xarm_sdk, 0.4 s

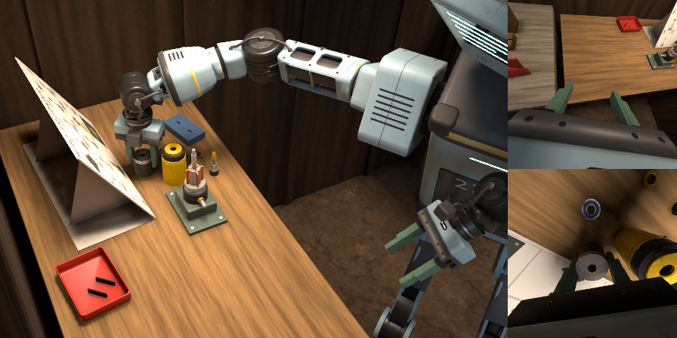R 214 -813 51, 0 1 -100, -30 95 1, 49. L 343 -127 226, 45 -55 -70, -78 -63 -1, 68. Base. Camera 1080 -54 1078, -65 -34 -68, -49 87 4
right.set_servo_cartesian([213.9, -813.3, 50.8, 179.6, 0.2, -162.7])
right.set_gripper_position(381)
left.set_servo_cartesian([343.3, -127.1, 226.0, -179.3, -45.5, -51.8])
left.set_gripper_position(526)
base.move(0.0, 0.0, 0.0)

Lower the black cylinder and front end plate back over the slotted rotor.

right.set_servo_cartesian([213.9, -813.3, 69.7, 179.5, 0.2, -162.7])
right.set_gripper_position(305)
left.set_servo_cartesian([343.1, -126.5, 226.2, -179.3, -45.6, -51.8])
base.move(-0.1, 0.2, 0.0)
